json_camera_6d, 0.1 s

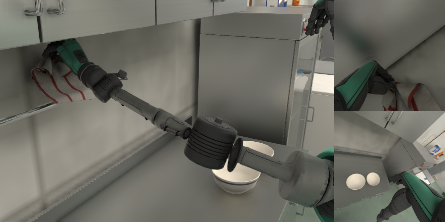R 457 -229 1018, 0 94 33, -25 -32 91, 96, tips 15 -12 123, 21 106 124, 4 106 125, -13 107 122, -28 104 102. L -328 -165 1008, -84 0 54, 15 96 23, 0, tips 14 -41 124, 22 -53 126, 3 -52 126, -12 -47 122, -28 -49 109. Camera 1548, 0 -94 -33
{"right": {"position": [0.457, -0.229, 1.018], "rotation": [-0.968, 0.082, -0.237, -0.251, -0.322, 0.913], "gripper": 0.096, "thumb": [0.015, -0.012, 0.123], "index": [0.021, 0.106, 0.124], "middle": [0.004, 0.106, 0.125], "ring": [-0.013, 0.107, 0.122], "little": [-0.028, 0.104, 0.102]}, "left": {"position": [-0.328, -0.165, 1.008], "rotation": [0.517, -0.272, 0.812, 0.145, 0.962, 0.230], "gripper": 0.000, "thumb": [0.014, -0.041, 0.124], "index": [0.022, -0.053, 0.126], "middle": [0.003, -0.052, 0.126], "ring": [-0.012, -0.047, 0.122], "little": [-0.028, -0.049, 0.109]}}

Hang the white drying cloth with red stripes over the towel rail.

{"right": {"position": [0.457, -0.229, 1.017], "rotation": [-0.968, 0.082, -0.238, -0.252, -0.321, 0.913], "gripper": 0.096, "thumb": [0.015, -0.012, 0.123], "index": [0.021, 0.106, 0.124], "middle": [0.004, 0.106, 0.125], "ring": [-0.013, 0.107, 0.122], "little": [-0.028, 0.104, 0.102]}, "left": {"position": [-0.335, -0.162, 1.013], "rotation": [0.510, -0.277, 0.814, 0.155, 0.961, 0.230], "gripper": 0.000, "thumb": [0.020, -0.080, 0.102], "index": [0.018, -0.027, 0.114], "middle": [0.005, -0.039, 0.119], "ring": [-0.012, -0.047, 0.122], "little": [-0.028, -0.049, 0.109]}}
